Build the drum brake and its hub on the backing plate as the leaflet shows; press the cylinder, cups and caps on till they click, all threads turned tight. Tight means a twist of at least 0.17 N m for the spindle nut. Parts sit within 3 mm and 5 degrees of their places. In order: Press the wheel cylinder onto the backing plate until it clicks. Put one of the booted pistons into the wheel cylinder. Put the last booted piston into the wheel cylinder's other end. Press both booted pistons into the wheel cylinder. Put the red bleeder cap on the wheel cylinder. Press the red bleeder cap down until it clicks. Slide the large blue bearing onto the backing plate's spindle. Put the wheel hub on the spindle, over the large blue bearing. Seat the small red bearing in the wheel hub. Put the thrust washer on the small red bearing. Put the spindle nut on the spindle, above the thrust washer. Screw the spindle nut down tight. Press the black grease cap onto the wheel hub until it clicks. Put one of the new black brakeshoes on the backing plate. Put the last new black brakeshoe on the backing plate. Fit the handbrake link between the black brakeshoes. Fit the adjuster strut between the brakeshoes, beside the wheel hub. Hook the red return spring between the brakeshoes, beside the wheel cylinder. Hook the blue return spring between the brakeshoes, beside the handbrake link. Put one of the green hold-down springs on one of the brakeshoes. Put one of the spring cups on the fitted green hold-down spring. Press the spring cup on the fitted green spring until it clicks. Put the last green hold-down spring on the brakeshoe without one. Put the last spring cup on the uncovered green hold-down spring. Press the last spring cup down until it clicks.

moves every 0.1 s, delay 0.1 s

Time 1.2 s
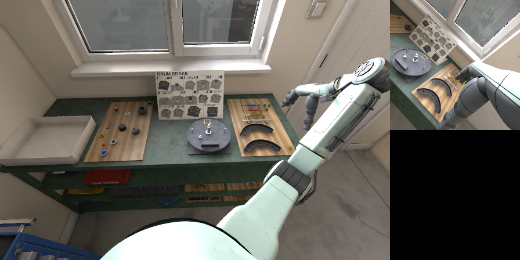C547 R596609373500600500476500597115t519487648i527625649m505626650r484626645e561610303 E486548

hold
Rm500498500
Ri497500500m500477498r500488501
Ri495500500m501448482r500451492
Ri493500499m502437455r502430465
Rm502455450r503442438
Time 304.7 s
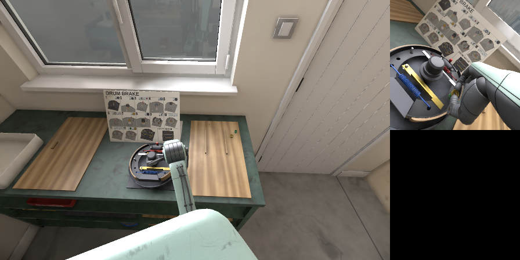C548 R468677363500600499480501598006t523537628i524572630m508553578r487551569e500660262 E570548

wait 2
Rt500501500i500498500
Rt501500500i500499500
Rt500499500i500501500
hold
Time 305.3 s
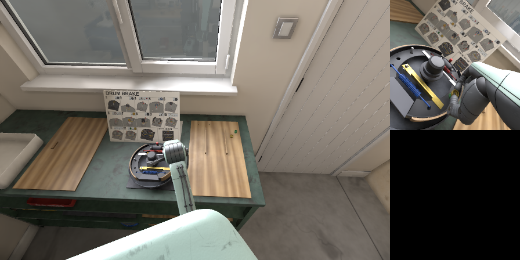C548 R468677363500600499480501598007t523537628i524573631m508553578r487551569e500661262 E570548

Rt500499499i500501499
Rt500498500i500501500
Rt500497500i500502500
Rt500498500i500503500m500500502r500499502
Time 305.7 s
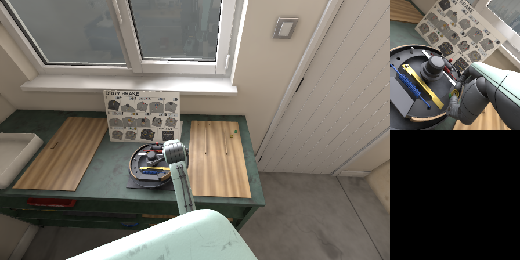C548 R468677363500600499480501598009t523535628i524574630m508553578r487551569e500661262 E570548

R501498500t500501500m500499506r500498506
R501494500m500499508r500499507
R501494500501500500500m500500507r500499507
R501497500m500500505
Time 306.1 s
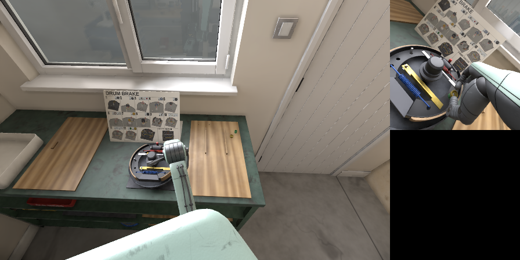C548 R469676363500600499480501598011t523535628i524577630m508552584r487549575e500660262 E570548

R500499500m500500503r500500503
Rm500500502
Rr500500501
Rt500503500i500497500
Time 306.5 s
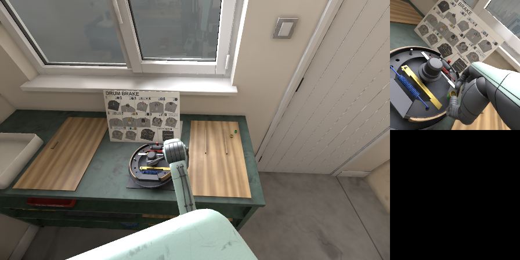C548 R469675363500600500480500598010t523535628i524577630m508552589r487549579e500660262 E570548

Rt500505500i500495500
hold
Ri500495500
Ri501495500
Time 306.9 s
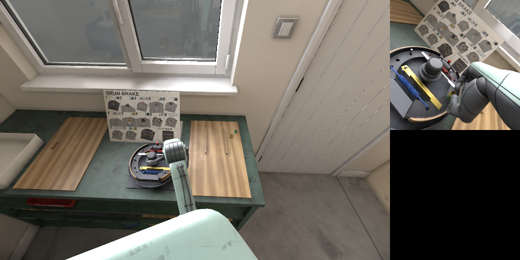C548 R469675363500600500480500598004t523540628i524573630m508552589r487548580e500660262 E570548

Ri501495500
Rt500502500i501495500
Rt499503500i500495500
Rt499504500i500495500
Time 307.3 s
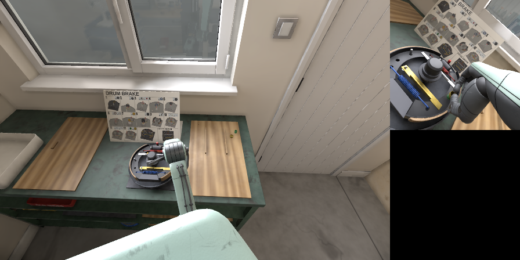C548 R469675363500600500480500598000t523541628i525566631m508553589r487548580e500660262 E570548

Rt500504500i500497500
Rt500504500
Rt500504500
R500502500t500504500
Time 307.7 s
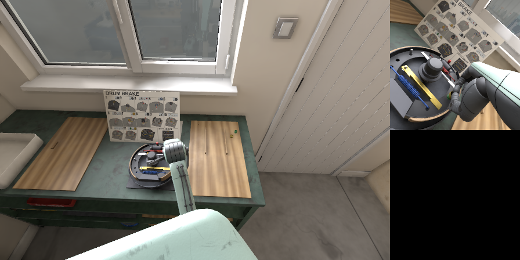C548 R469675363500600500480500598000t522546628i525563631m508552589r487548580e500660262 E570548

R500505500t500504500
R500507500t501501499i501497499m500500499r500500499
R500509499t501504497i501494497m500500497r500500497
R500512499t502512493i502487493m500500496r500500496
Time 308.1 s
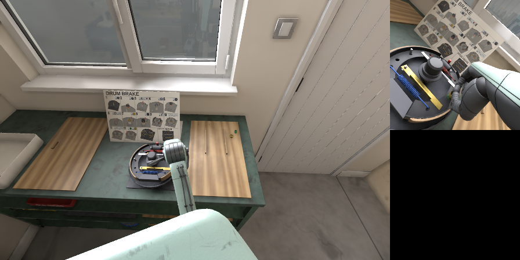C547 R469676363500600501480499598000t522548628i525563630m508553589r487548579e500661262 E570548

R501515499t503519489i504482488m500500496
R501517498t503519489i503482489m500500496r500500497
R500519498m500500496r500500497
R501521498m500500496r500500497
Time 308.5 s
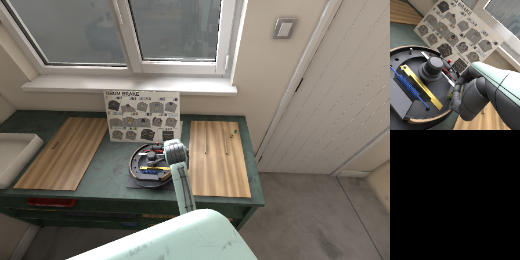C547 R468677364499600502480498598000t522548627i526561628m508553583r487549575e500661262 E570548

Rm500500496r500501497
R500517498m500500496r500501497
R500511498m500500497r500501497
R500504498m500501497r500501497
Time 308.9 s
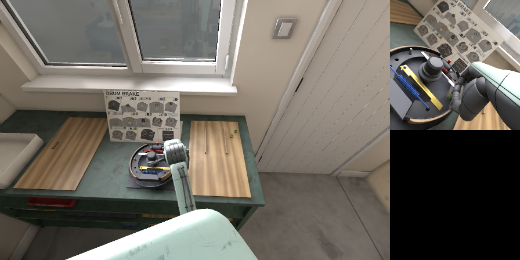C547 R468677364499600502480498598000t522548627i526561628m508553578r487550571e500661262 E570548

R501497498
R501493498i503482489m500501499r500501498
R500494499t504520488r500501499
hold
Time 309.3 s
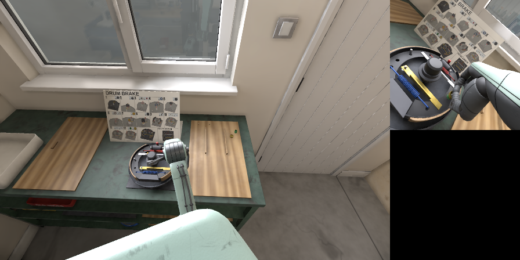C548 R469675363500600500480500598000t522548628i526560629m508554576r487551568e500660262 E570548

Rt503519489i503484489
R500500501t503518490i503485490
Rm500500501r500500501
Rt503515491i503487491m500500499r500501499
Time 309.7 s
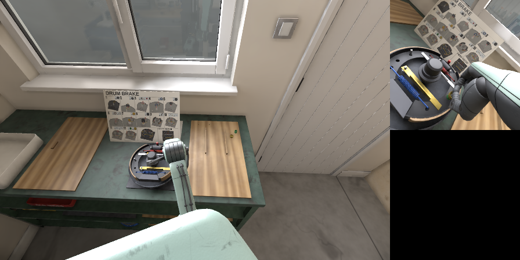C548 R469675363500600500480500598000t521548628i526561630m508554576r487551568e500660263 E570548

Rt502510493i502492494m500501497r500501497
Rt502507495i502495496
Rt501504497i501498498m500501497r499501497
Rt500499499i500502500m500501497
R500494500t500497500i499504501m500500499r500501500
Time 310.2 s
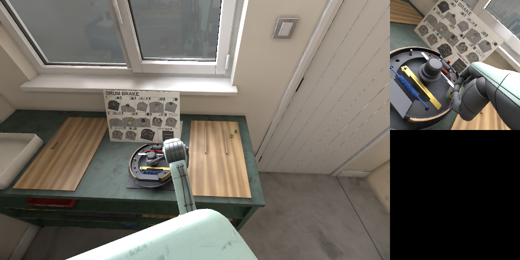C548 R469675363500600500480500598000t522548628i527561629m508555573r486552565e500660263 E570548

R501484500t500491501i499510502m500497507r500498505
R509479506t500486503i498516502m500497514r501495510
R520480513500502500500t500487501i498515500r500497513
R532489521499503500500t500493500i498508500m500500507r500499510
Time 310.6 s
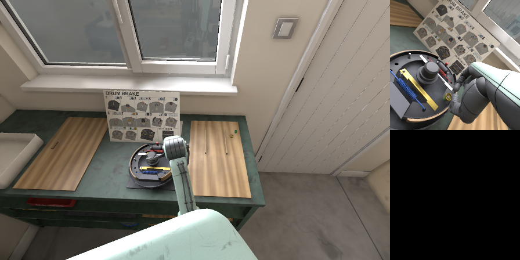C548 R470669364500600501480500598004t522539629i525572631m508552579r486549569e500659266 E570548

R542502528499504500500m500500506
R548510531500504500500r500500502
R548511531501504500500t500501500i500499500
R549511531501505500500
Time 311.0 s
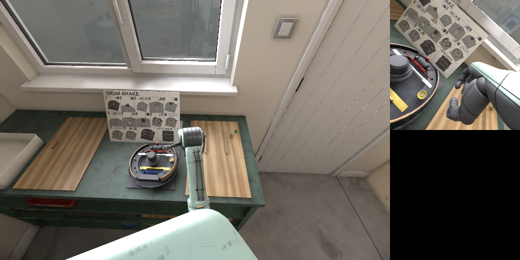C548 R487668375500600499485501599014t522532629i523580631m508552589r486548579e504657274 E570548

R549512531501505500500t501501500
R549512532501505499500
R549512532500505499500i500499499
R549511532501505500500t500501500
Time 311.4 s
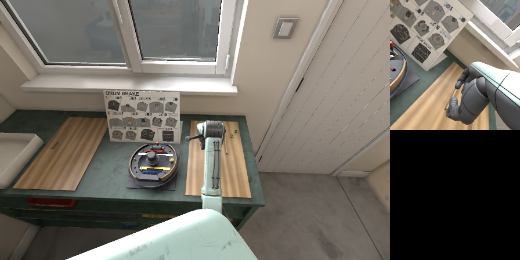C548 R509673389500600499492501600013t522533629i523580631m508552590r486548579e511653282 E570548

R549511532501505500500
R549511532501504499500
R549511532501504499500
R547511531501505499500
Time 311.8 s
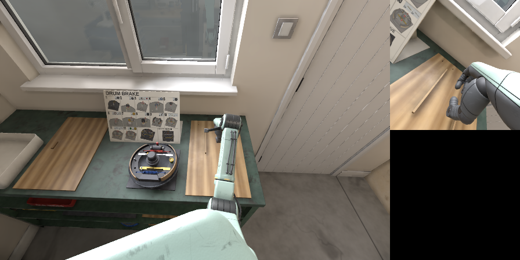C548 R531678403499600499499501600012t522534629i523579630m508552590r486548580e520646293 E570548

R546511530501505499500
R543510528502504499500
R538508525502504499500
R532507522501503499500
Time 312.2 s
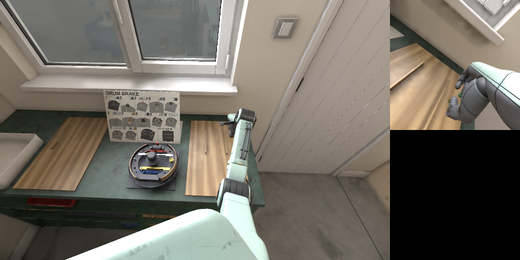C548 R551683416499600499505501600012t522534629i523579630m508552590r486548580e529634304 E570548

R525506517501503499500
R518505513
R509503507
R502500502
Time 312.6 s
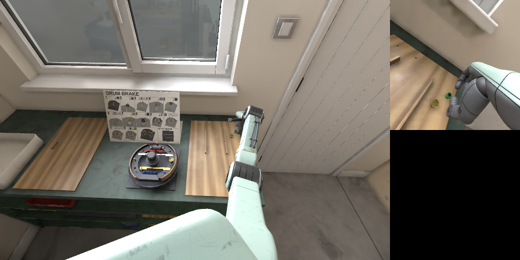C548 R563686423500600499509501600012t522534629i523579630m508552590r486548580e536623312 E570548

hold
hold
hold
R500502500
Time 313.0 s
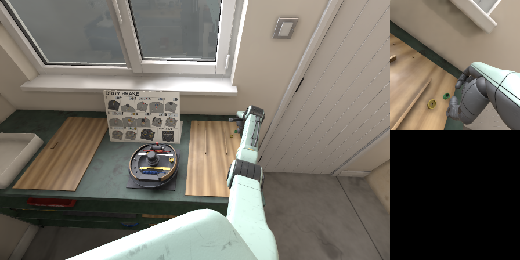C548 R563686424500600500509500600012t522534629i523579630m508552590r486548580e536622313 E570548

R498507500
R495512500
R495515500
R497515500
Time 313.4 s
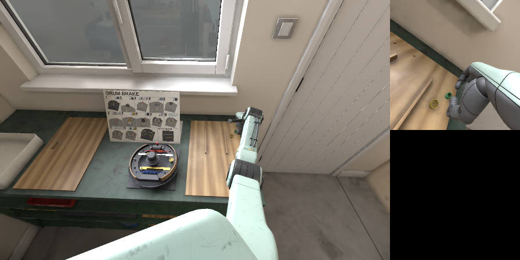C548 R562689424500600500509500600012t522534629i523579630m508552590r486548580e536622313 E570548

R499512500
R499509500
R500505500
R500501500
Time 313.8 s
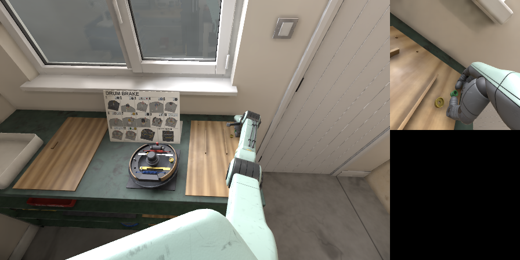C548 R561694424500600500509500600012t522534629i523579630m508552590r486548580e535622314 E570548

hold
hold
Rt500501500i500499500
Rt500504500i500496500
hold
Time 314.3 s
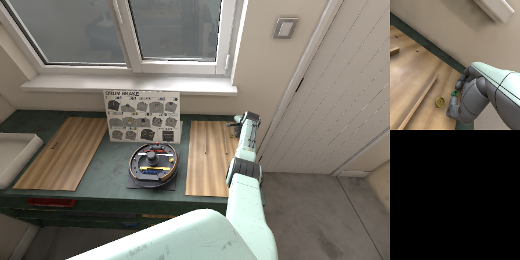C548 R561695424500600500509500600011t522535629i523578630m508552590r486548580e536621314 E570548

Rt500503500i501495501
Rt500502500i501495500
Ri501495500
Rt500502500i500495500
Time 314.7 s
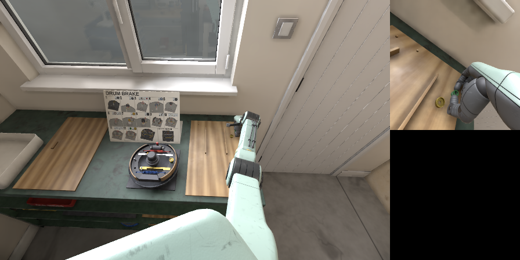C548 R561695424500600500509500600004t522539629i524572631m508552590r486548580e536621314 E570548

Rt500498500i499500500
Rt500500499i500499499m500500499r500500499
Rt501503498i501497498m500500496r500500496
hold
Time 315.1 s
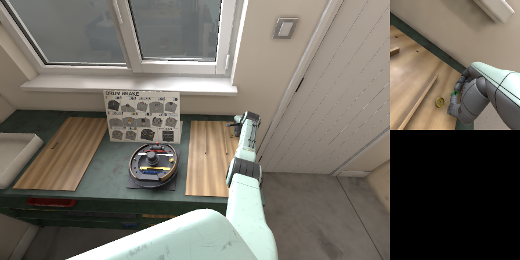C548 R561695424500600500509500600004t522538629i524570630m508552589r486548579e536621314 E570548

Rt500504499i500495499m500500496r500500496
Ri500496499m500500496r500500497
Rt500504499m500500496r500500497
Rt501505499i501495498m500500496r500501497
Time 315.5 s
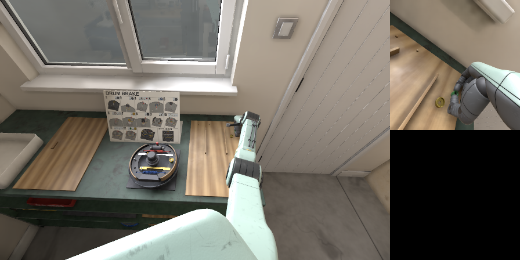C548 R561695424500600500509500600002t522539628i524569631m508552583r486548574e536621314 E570548

R500499500m500500496r500501497
R500491500m500500496r500501497
R500483500
R497476498m500501498r500501498
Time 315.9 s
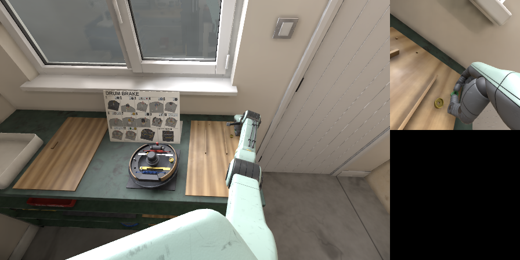C548 R561692424500600500509500600002t522539629i525569631m508552578r486550570e535622313 E570548

R492472496
R483471493500500501500
R475472489m500501499r500502499
R467471486
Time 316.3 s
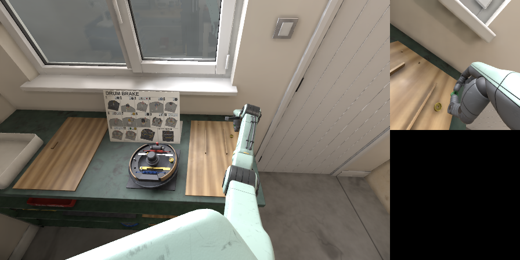C548 R556680422500600501510499600002t522539629i525569631m508553577r486551568e533627310 E570548

R460470483500499501500
R454470481
R451470479499499501500
R448471478
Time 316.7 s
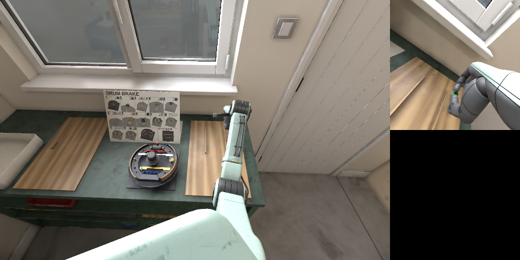C548 R538667414499600502509498600003t522539629i525569631m508554576r486552568e525636304 E570548

R446474477499499501500
R445477477499499502500
R444480477499499502500
R442484476
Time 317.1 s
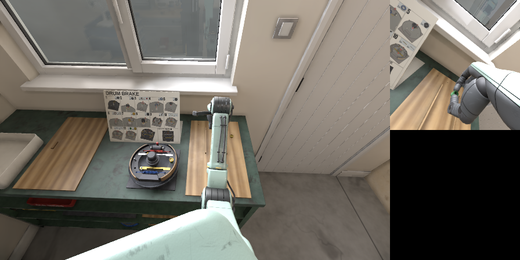C548 R515656404498600502508498600003t522539629i525568631m508554576r486552568e514642299 E570548

R441488476499498501500
R441491475
R441492475499499502500
R441495475499499502500
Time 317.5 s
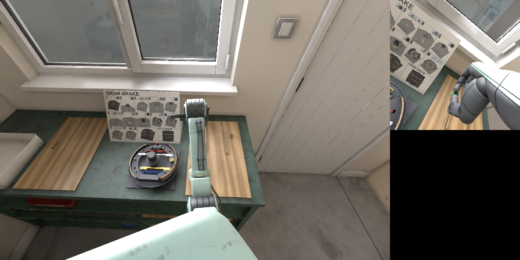C548 R490650394497600502506498600003t522539629i525568631m508554576r486552568e503645295 E570548

R441499475
R441503475500499501500
R442507475500498501500
R443511476500498502500
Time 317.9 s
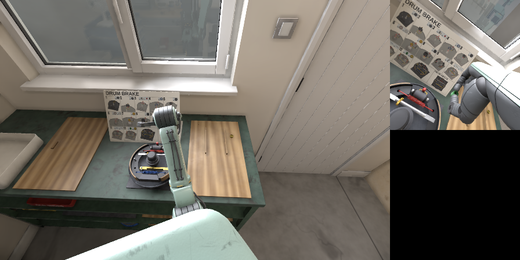C548 R464651383495600502505498600003t522539629i525569631m508554576r486552568e492648289 E570548

R444515476
R445519476
R445521477500499501500
R450524479
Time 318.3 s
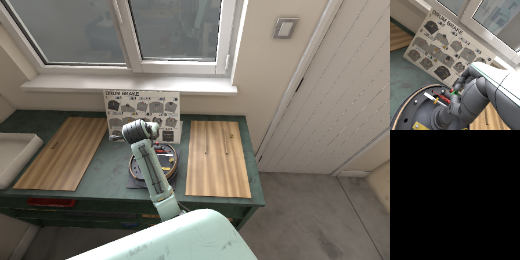C548 R439658372494600502504498600003t522539629i525569631m508554576r486552568e483650281 E570548

R460528483500499501500
R472530488
R485527494
R495521498
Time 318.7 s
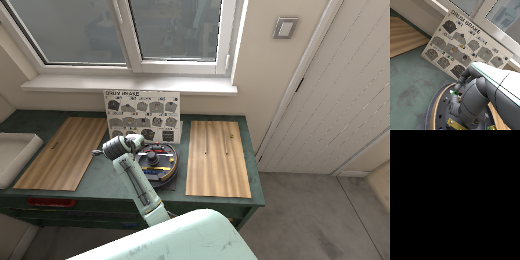C548 R423670366493600502503498600003t522539629i525568631m508554576r486552568e478652274 E570548

R499511500
R500502500
R501499500500500501500
hold
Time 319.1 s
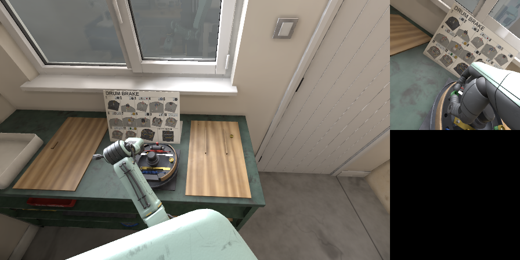C548 R422674365493600502503498600003t522539629i525568631m508554576r486552568e479653272 E570548

hold
R500502500502500500500
R500505500503500501500
R501508499503500501500
